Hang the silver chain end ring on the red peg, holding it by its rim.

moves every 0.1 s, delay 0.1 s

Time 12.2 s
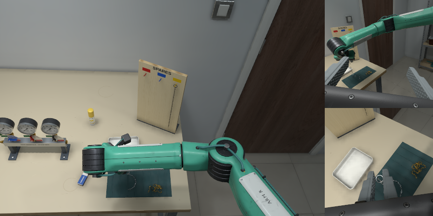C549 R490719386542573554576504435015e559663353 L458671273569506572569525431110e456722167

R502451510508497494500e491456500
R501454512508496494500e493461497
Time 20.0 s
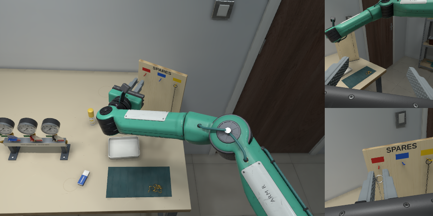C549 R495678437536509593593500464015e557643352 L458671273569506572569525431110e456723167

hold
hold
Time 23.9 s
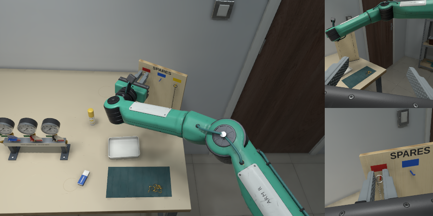C549 R499680450536509593593500464015e556647352 L458671273569506572569525431110e456723167

R503501502
R502500501
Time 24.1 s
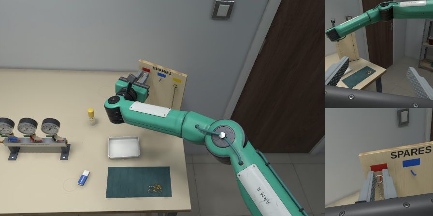C549 R499681451536509593593500463015e556648352 L458671273569506572569525431110e456723167

R502499500
hold
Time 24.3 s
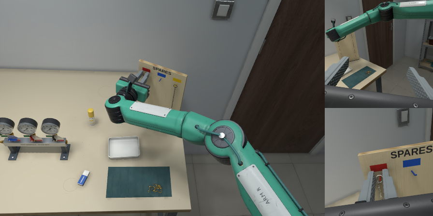C549 R500681451536509593593500464015e556648352 L458671273569506572569525431110e456723167

hold
hold
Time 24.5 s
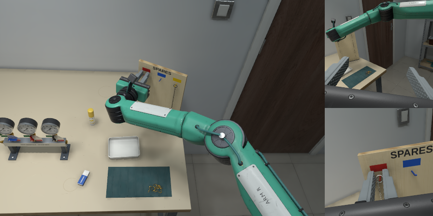C549 R500681451536509593593500464015e556648352 L458671273569506572569525431110e456723167

hold
hold
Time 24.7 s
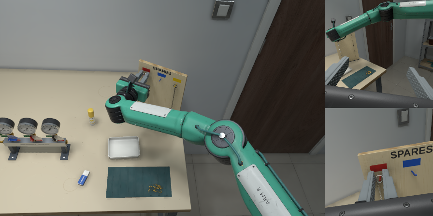C549 R500681451536509593593500464015e556648352 L458671273569506572569525431110e456723167

hold
hold
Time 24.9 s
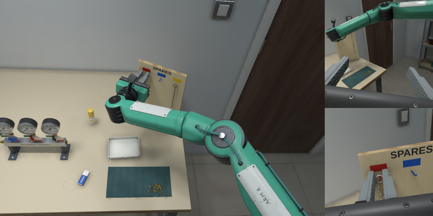C549 R500681451536509593593500464015e556648352 L458671273569506572569525431110e456723167

hold
hold
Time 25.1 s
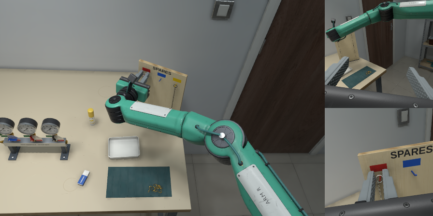C549 R500681451536509593593500464015e556648352 L458671273569506572569525431110e456723167

hold
hold
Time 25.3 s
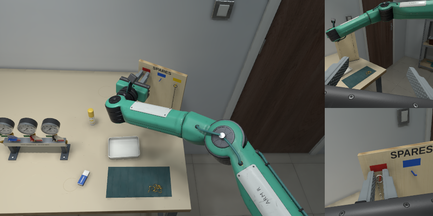C549 R500681451536509593593500464015e556648352 L458671273569506572569525431110e456723167

hold
hold
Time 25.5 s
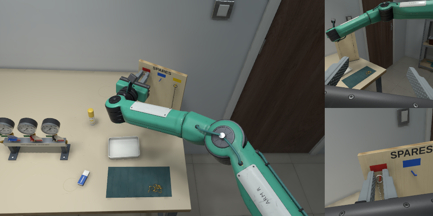C549 R500681451536509593593500464015e556648352 L458671273569506572569525431110e456723167

hold
hold
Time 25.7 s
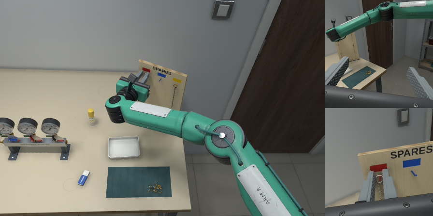C549 R500681451536509593593500464015e556648352 L458671273569506572569525431110e456723167

hold
hold
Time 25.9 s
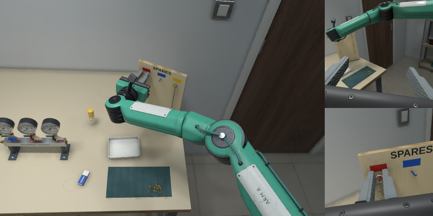C549 R500681451536509593593500464015e556648352 L458671273569506572569525431110e456723167

R501498498500500500516
hold
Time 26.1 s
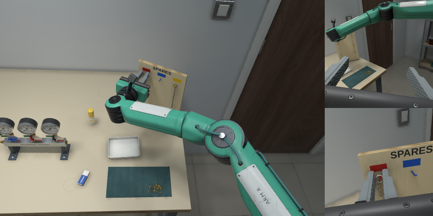C549 R500681451536509593593500464017e556648352 L458671273569506572569525431110e456723167

hold
hold
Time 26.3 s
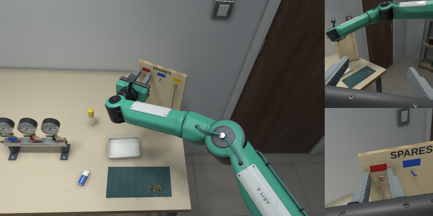C549 R500681451536509593593500464031e556648352 L458671273569506572569525431110e456723167

hold
hold
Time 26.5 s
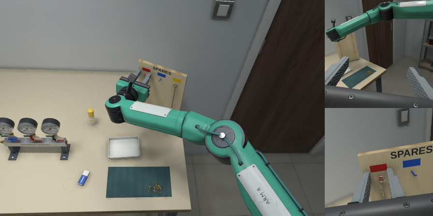C549 R500681451536509593593500464031e556648352 L458671273569506572569525431110e456723167

hold
hold
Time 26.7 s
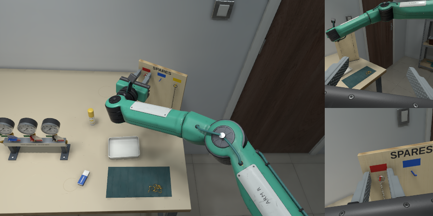C549 R500681451536509593593500464031e556648352 L458671273569506572569525431110e456723167

hold
R499499496501500500540
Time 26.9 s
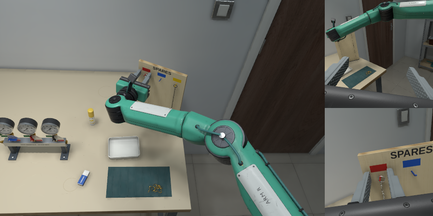C549 R500681451536509593593500464031e556648352 L458671273569506572569525431110e456723167

R498498492501500500540
R496498486500499500540
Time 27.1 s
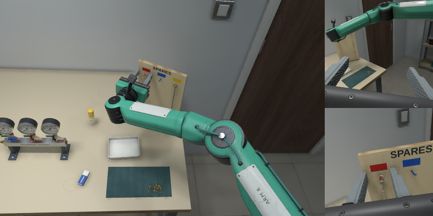C549 R499681450536508593593500464064e556648352 L458671273569506572569525431110e456723167

R494496481500500500540
R492495474500500500528
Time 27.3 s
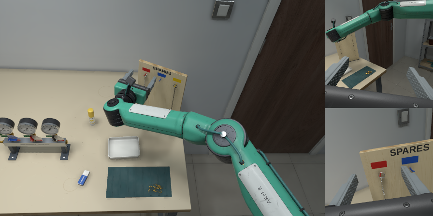C549 R498681446536509593593500464103e556646352 L458671273569506572569525431110e456723167

R489495469e494491497
R489494469
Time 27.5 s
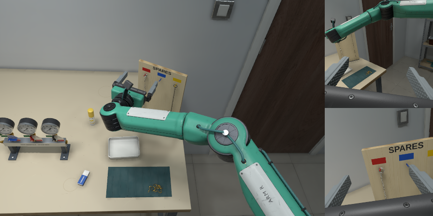C549 R495680440535509593593500464110e557644352 L458671273569506572569525431110e456723167

R489494471
R493495479
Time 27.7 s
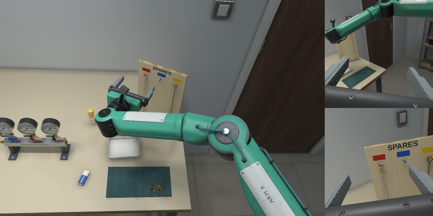C549 R492679433535509593593500465110e556642352 L458671273569506572569525431110e456723167

R497496487
R499498493
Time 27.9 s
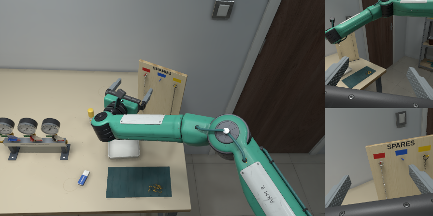C549 R492678430535509593593500464110e556641352 L458671273569506572569525431110e456723167

hold
hold
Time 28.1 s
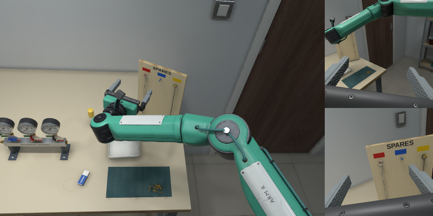C549 R491678430536509593593500464110e556641352 L458671273569506572569525431110e456723167

hold
hold
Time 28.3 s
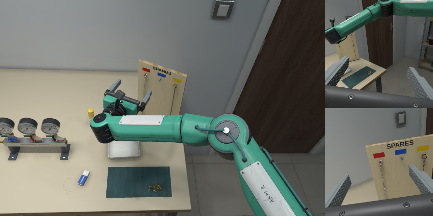C549 R491678430536509593593500464110e556641352 L458671273569506572569525431110e456723167

hold
hold
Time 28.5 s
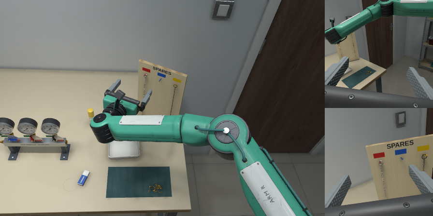C549 R491678430536509593593500464110e556641352 L458671273569506572569525431110e456723167

hold
hold
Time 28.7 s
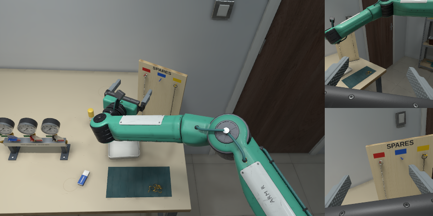C549 R491678430536509593593500464110e556641352 L458671273569506572569525431110e456723167

hold
hold
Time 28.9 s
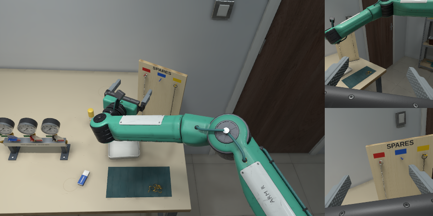C549 R491678430536509593593500464110e556641352 L458671273569506572569525431110e456723167

done
